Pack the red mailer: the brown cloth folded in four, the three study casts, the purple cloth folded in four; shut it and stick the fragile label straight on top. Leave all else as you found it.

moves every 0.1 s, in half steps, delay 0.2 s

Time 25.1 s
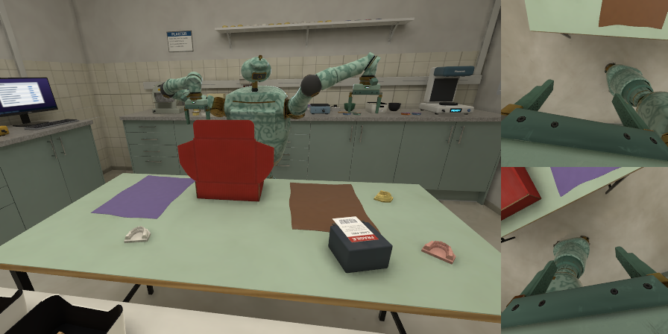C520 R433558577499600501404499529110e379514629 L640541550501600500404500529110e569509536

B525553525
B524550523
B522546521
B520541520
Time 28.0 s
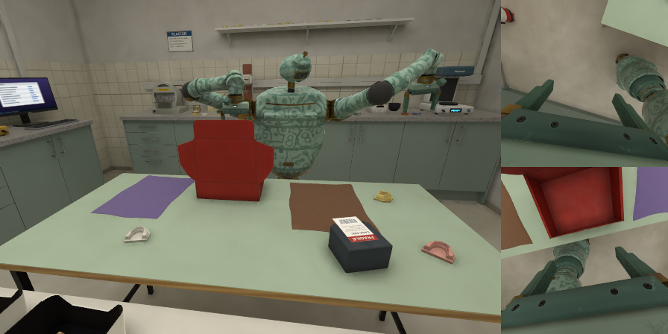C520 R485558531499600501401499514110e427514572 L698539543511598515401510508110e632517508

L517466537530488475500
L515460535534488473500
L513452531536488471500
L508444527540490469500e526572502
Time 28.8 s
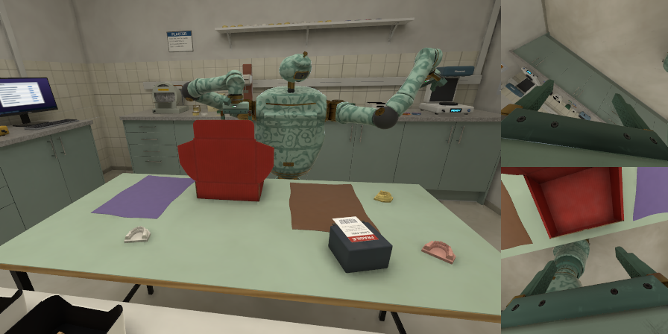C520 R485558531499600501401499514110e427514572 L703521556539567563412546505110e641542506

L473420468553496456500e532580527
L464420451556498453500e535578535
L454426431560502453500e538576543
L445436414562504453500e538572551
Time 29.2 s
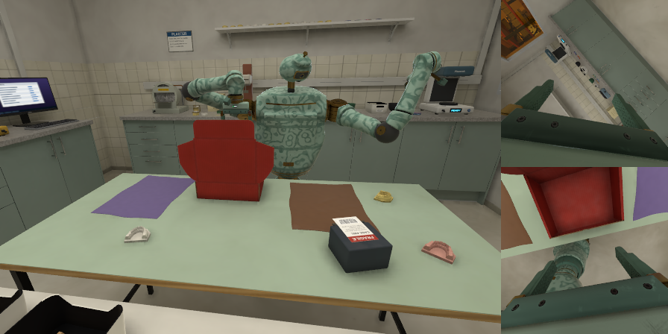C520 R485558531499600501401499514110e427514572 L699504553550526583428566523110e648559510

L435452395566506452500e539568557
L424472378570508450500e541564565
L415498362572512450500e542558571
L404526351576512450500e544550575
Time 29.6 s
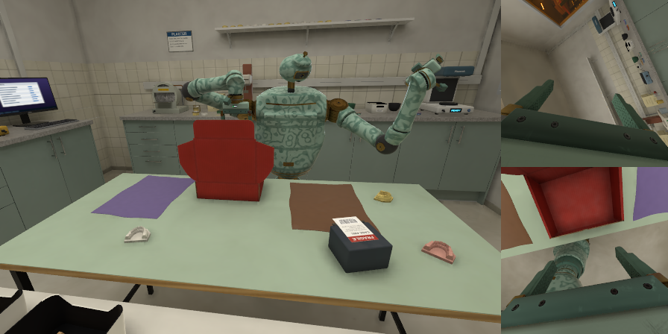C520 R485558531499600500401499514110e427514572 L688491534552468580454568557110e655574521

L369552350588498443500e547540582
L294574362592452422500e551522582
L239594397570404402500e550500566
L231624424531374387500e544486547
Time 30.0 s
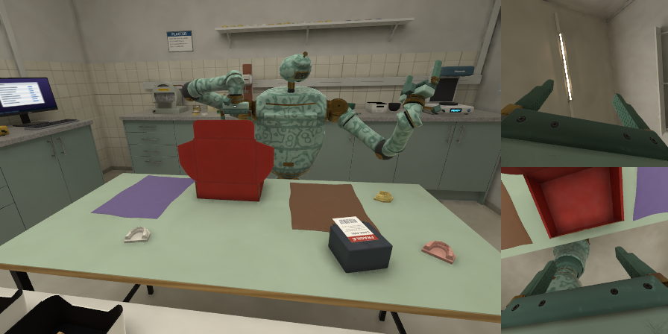C520 R485558531499600501401499514110e427514572 L665496502532415541478536591110e664585537

L256656438493364384500e537478531
L303666444461370391500e528478518
L350648452438384405500e517480507
L386616459425400418500e510482497
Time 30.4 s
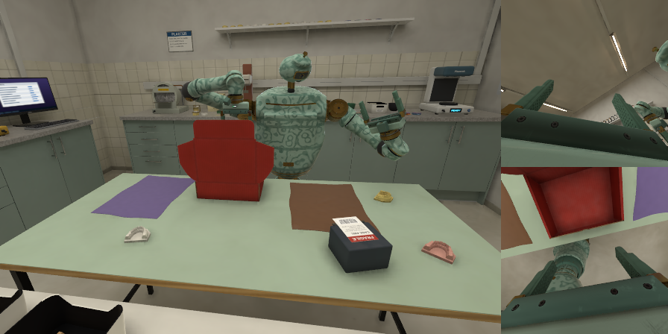C520 R485558531499600501401499514110e427514572 L612523483445416501435544562110e672585547

L411590465416412425500e505484492
L427576470408420425500e503488490
L439566471402428426500e501488488
L454558472398434424500e499488486
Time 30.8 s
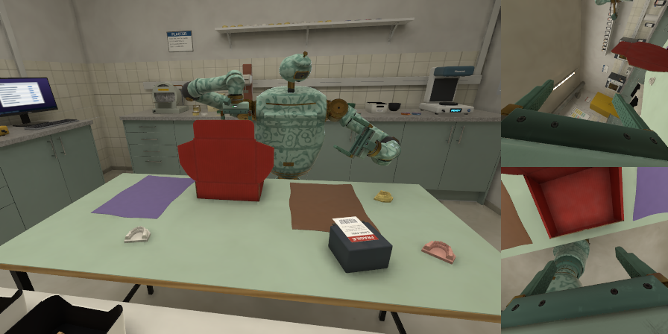C520 R485558531499600501401499514110e427514572 L586550474413457476461590480110e674582547

L466550475397440420500e499488488
L476540476395444418500e501488488
L486528477397446418500
L496518474405448417500e499488484
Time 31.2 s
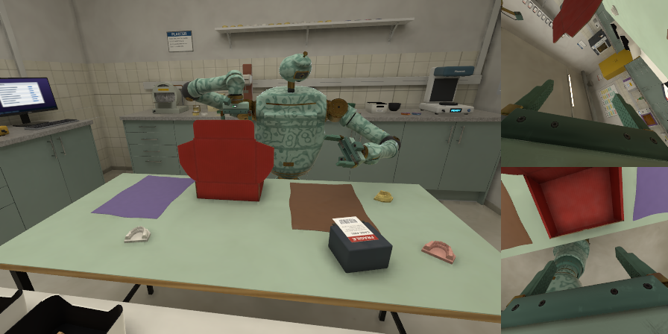C520 R485558531499600501401499514110e427514572 L576563469412479457523561424110e673581545

L509504467430448433500e496482478
L522502452483454469500e496476470
L530502443537462513500e493472464
L530516445570468543500e493468464
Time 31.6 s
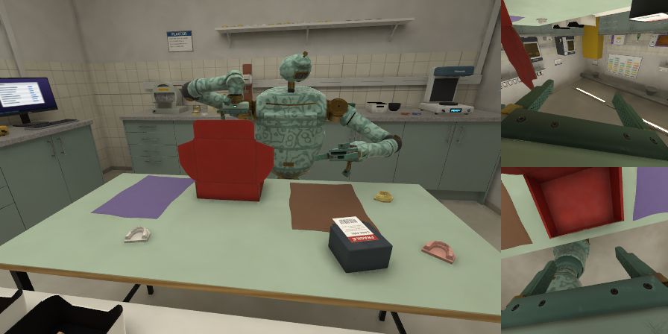C520 R485558531499600501401499514110e427514572 L574569462428491431567468433110e673578541

L528524456578470552500e491468469
L525530466576470552500e492468471
L524536478574468548500e494466472
L523540490572468542500e494466474
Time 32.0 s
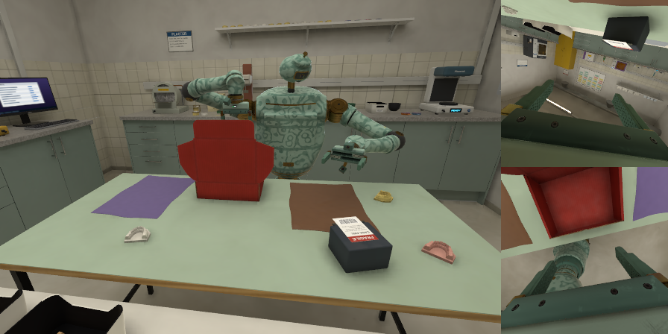C520 R485558531499600501401499514110e427514572 L581572451447509415585509448110e671572534

L522540500569466539500e494466476
L521540510567464535500e492464477
L520538518563464529500e492464479
L518534527560464523500e497466482
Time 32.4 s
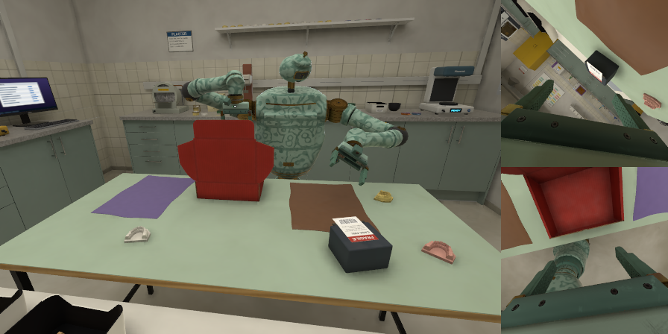C520 R485558531499600501401499514110e427514572 L586580448461539417582556487110e670566529

L519528535558464519500e495466482
L519524541553464516500e497466486
L520518543549466512500e497464488
L520514545547466510500e495468488
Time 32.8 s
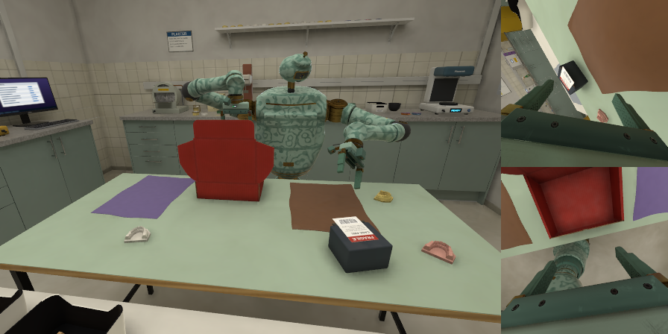C520 R485558531499600501401499514110e427514572 L590588453472566431567566536110e669558525

L518508547545468506500e495470490
L518504549542470503500e497472492
L518500549538472501500e495472492
L516498549534474499500e498474494
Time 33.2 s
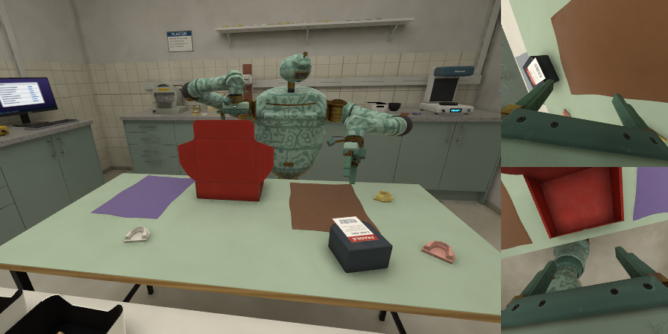C520 R485558531499600501401499514110e427514572 L594591462481585451548552571110e668551523

L516494545532474497500
L516490543528476498500
L515488539526480498500
L513488537524482496500
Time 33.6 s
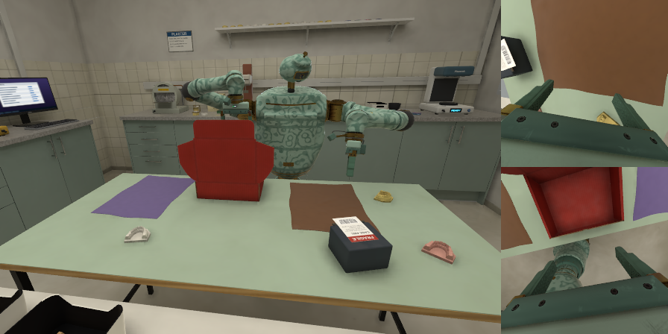C520 R485558531499600501401499514110e427514572 L598591472489595471531531590110e668546522

L513486533520484494500
L511486531518486495500
L510486527516486497500
L510488523514488497500
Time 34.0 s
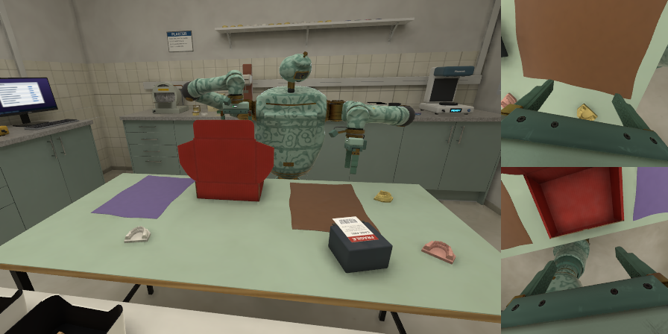C520 R485558531499600501401499514110e427514572 L601588480495599486518515597110e667541522

L508490519512490495500
L507490517510494495500e498496498
L505492514508494497500
L505494510
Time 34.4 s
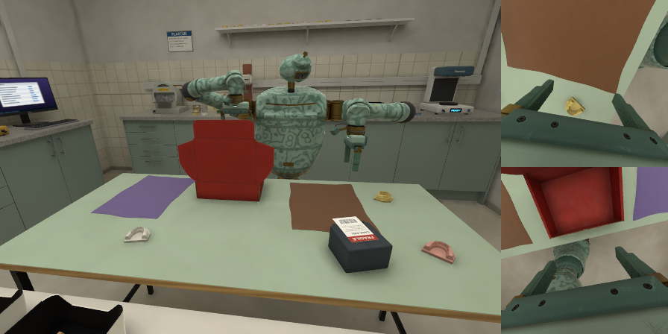C520 R485558531499600501401499514110e427514572 L603585485498600496509504599110e667537522

L503496508502498500500
L500498504502498500500
L500498502
hold
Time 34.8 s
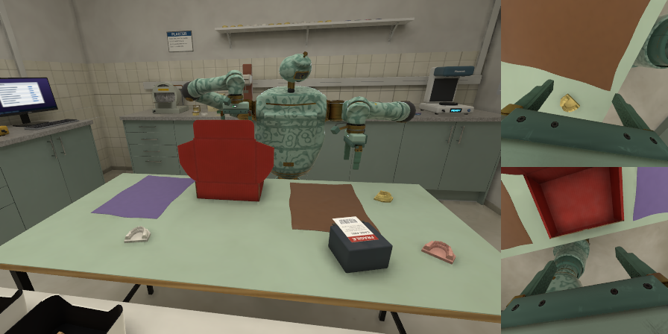C520 R485558531499600501401499514110e427514572 L604584487500600499506501600110e667537522

hold
R508504497500496500460 L499508492500502500460
R517510491500488500460 L499518482500502502460
R530520479500480500460 L497532466500504506460
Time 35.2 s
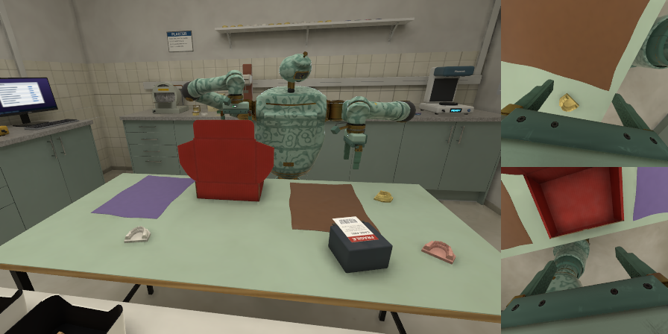C520 R485558531499600501401499514110e427514572 L604584487500600500505500600109e667537522

R544526470500472498478 L496546452501506510480
R551530466502466498500 L493556442501506512500
R553534466502464498500 L493560438499506512500
R555534465500464500500 L493558440499506510500
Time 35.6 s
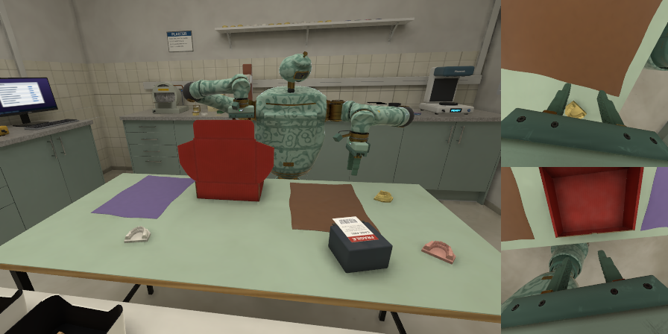C520 R492562526500600501400500497050e430514564 L603592479495600501509499600050e666542520

R555534465500464500500 L494552448499504508500
R557534463500464498500 L495538460498502506500
R555534463500464498500 L498524474498502504500
R555534465500464500500 L499510488
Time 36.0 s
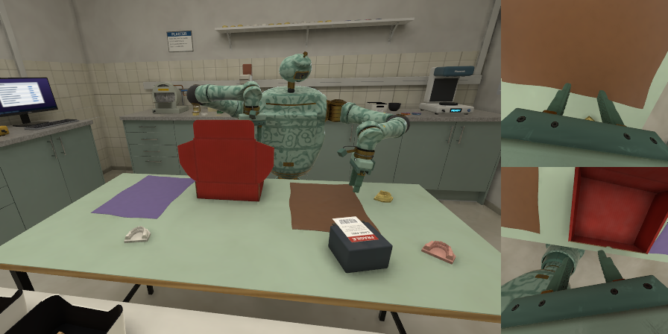C520 R504570518499600503404500470050e438517550 L602604467488599502512500599050e661550517

R555534465500464500500
R555534463500464500500
R555534463500464500500
R555534463498464500500
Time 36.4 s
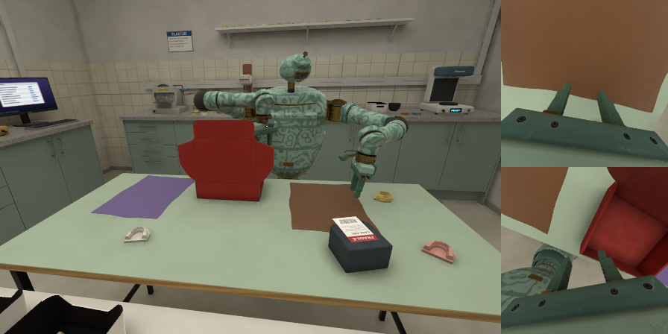C520 R516577511498600503416500446050e449523537 L602606465487599501513500599050e659552516

R555534463498464500500e551544462
R553534464500464500500e553546466
R553534464500464500500e558544469
R553534462498464500500
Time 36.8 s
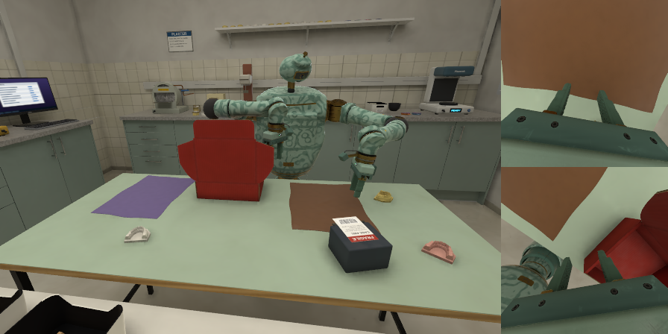C520 R527585503497600503433500426050e461530528 L602606465487599501513500599050e659552516

R551532460498464500500
R547532458498464502500
R546532454498464502500
R542534446498466500500
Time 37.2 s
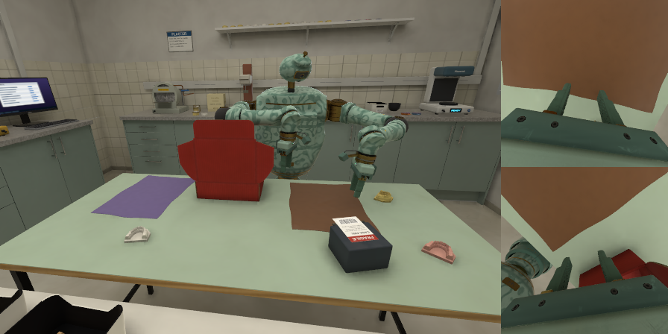C520 R538592494496600503455501411050e474539522 L602606465487599501513500599050e659552516

R537538441498470500500
R529542433498474500500
R522542430498478500500
R514532445498486500500
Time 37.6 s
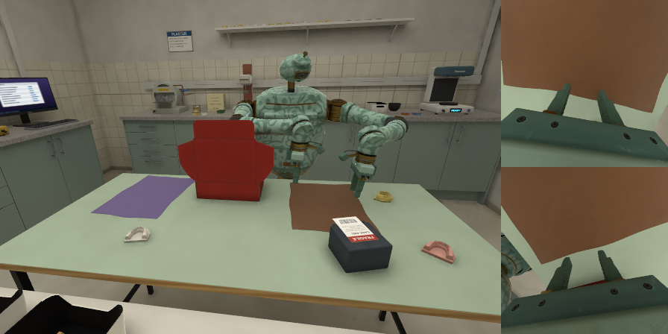C520 R547600482494600502477501403050e488547520 L602606465487599501513500599050e659552516

R507520463498492500500
R501508482
R500502494
R500498500498500500500
